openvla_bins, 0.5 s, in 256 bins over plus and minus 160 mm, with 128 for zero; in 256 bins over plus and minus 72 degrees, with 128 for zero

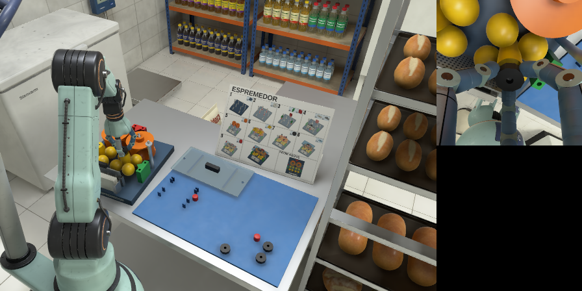R -352 14 1306, 0 75 66, 92 26 -29, 27, tips 0 -21 146, 18 11 146, -19 10 146. Base. Camera 1022, 1 -75 -66

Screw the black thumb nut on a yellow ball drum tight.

128 128 128 128 184 178 62 128 117 131 141 135 133 116 135 132 128 128 128
